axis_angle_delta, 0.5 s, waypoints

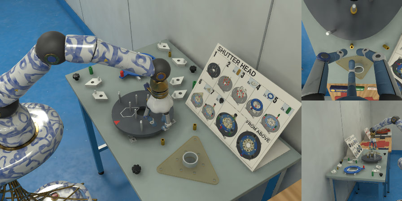R 549 -243 112, 0 0 -100, 90 -44 0, 28, tips 0 -22 147, 19 11 147, -19 11 146. Base. Camera 178 -960 994, 31 66 -69, 89 -46 -4

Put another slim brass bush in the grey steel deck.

position: 0.1 -1.3 -3.7; rotation: -0.13 -0.14 -0.98 3.6; gripper: 2.7; index: 0.0 0.0 0.0; middle: 0.0 0.0 0.0
